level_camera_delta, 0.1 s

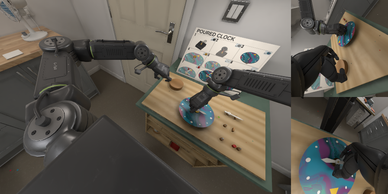R 268 451 249, 20 98 7, -87 21 -45, 13, tips 14 21 91, 14 57 91, 6 37 62, -8 35 54, -18 33 49. L 96 382 400, 19 95 26, -89 6 45, 18, tips 14 -18 90, 14 -61 91, 5 -37 62, -8 -34 55, -18 -33 50. Base. Camera 503, 0 80 59, 100 0 0

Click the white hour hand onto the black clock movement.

R500496499500500500501t500499500i500500500m500500500r500499501l500500501 L500500500500500500499t500500500i500500500m501500500r500501500l501500500 B500500500
